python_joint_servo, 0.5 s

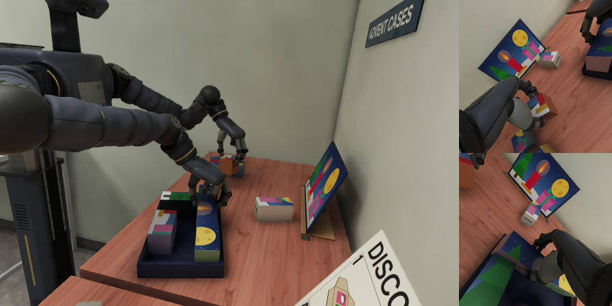R joints 92 52 -105 123 46 -64 75, 506 -163 74, 1 0 -100, 99 15 1, 45, tips 15 15 124, 24 75 125, 6 76 125, -10 43 56, -22 42 51. L joints 54 32 -48 113 45 -88 33, 537 90 118, 0 0 -100, -90 43 0, 46, tips 15 -15 124, 23 -76 126, 6 -76 126, -9 -41 58, -21 -40 53. Torso joints 693. Base. Camera 601 -798 418, -7 95 -31, 99 10 7
right.servo_j([1.600, 0.910, -1.835, 2.143, 0.805, -1.116, 1.315])
right.gripper.move(0.045)
right.move_thumb(0.015, 0.015, 0.124)
right.move_index(0.024, 0.075, 0.125)
right.move_middle(0.006, 0.076, 0.125)
right.move_ring(-0.010, 0.043, 0.056)
right.move_little(-0.022, 0.042, 0.051)
left.servo_j([0.936, 0.561, -0.844, 1.970, 0.785, -1.528, 0.577])
left.gripper.move(0.046)
left.move_thumb(0.015, -0.015, 0.124)
left.move_index(0.023, -0.076, 0.126)
left.move_middle(0.006, -0.076, 0.126)
left.move_ring(-0.009, -0.041, 0.058)
left.move_little(-0.021, -0.040, 0.053)
torso.move(0.693)
base.move(0.000, 0.000, 0.000)

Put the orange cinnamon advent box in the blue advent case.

right.servo_j([1.582, 0.904, -1.845, 2.135, 0.787, -1.107, 1.323])
right.gripper.move(0.030)
right.move_thumb(0.017, 0.027, 0.123)
right.move_index(0.023, 0.069, 0.124)
right.move_middle(0.006, 0.070, 0.124)
right.move_little(-0.022, 0.042, 0.050)
left.servo_j([0.954, 0.557, -0.841, 1.964, 0.800, -1.541, 0.576])
left.gripper.move(0.031)
left.move_thumb(0.016, -0.026, 0.123)
left.move_index(0.023, -0.070, 0.125)
left.move_middle(0.006, -0.070, 0.124)
left.move_ring(-0.010, -0.043, 0.056)
left.move_little(-0.021, -0.041, 0.052)
torso.move(0.696)
